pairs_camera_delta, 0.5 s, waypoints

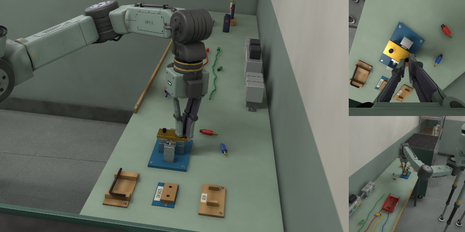R 21 30 1009, -6 89 44, 91 -14 39, 8. Base. Camera 543, 6 -90 -44

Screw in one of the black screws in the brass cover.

position x=-7 y=-1 z=+1 rotation rx=-4.0 ry=+59.4 rz=+29.3 grip=-2 | base forward=+0 left=+0 turn_left=+0.0
